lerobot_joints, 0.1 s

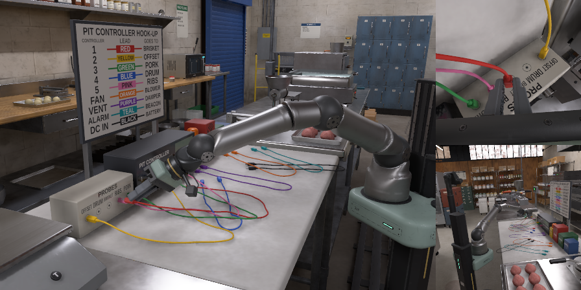R joints -12 60 -25 52 0 20 70, 904 -37 73, 77 -25 -59, 61 58 55, 12. Torso joints 431. Camera 1083 930 478, -38 -89 -26, -92 39 1
{"j1.pos": -12.2, "j2.pos": 59.7, "j3.pos": -25.4, "j4.pos": 52.3, "j5.pos": -0.1, "j6.pos": 19.9, "j7.pos": 69.9, "grip.pos": 11, "t1.pos": 431.3}

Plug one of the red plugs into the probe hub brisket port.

{"j1.pos": -10.0, "j2.pos": 65.3, "j3.pos": -24.6, "j4.pos": 43.3, "j5.pos": 0.4, "j6.pos": 22.6, "j7.pos": 70.0, "grip.pos": 0, "t1.pos": 431.3}
